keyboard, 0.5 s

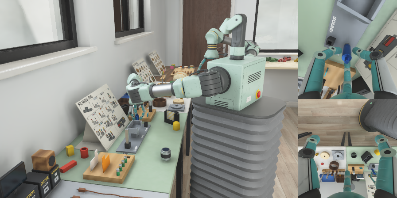R 413 353 1719, -1 100 0, -68 0 -73, 142, tips 0 -82 147, 71 41 147, -71 41 147. L -89 596 1519, 2 100 0, -74 1 -67, 32, tips 0 24 147, 21 -12 147, -21 -13 146. Base. Camera 670, -1 30 95, 100 2 0

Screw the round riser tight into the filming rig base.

L> q1 x25 thumb 0 -7 -1 index -5 3 -2 middle 4 2 -2
